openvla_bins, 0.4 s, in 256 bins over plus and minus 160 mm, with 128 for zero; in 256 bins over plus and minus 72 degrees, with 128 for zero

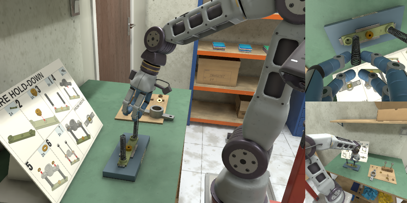R -66 39 873, -36 88 31, -34 18 -92, 13, tips 18 -14 147, 18 15 146, -18 11 145, -18 -9 145. Base. Camera 533, 3 -91 -42

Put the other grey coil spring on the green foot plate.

122 127 141 128 128 128 0 128 131 127 128 125 127 128 124 126 128 131 127 128 128 128
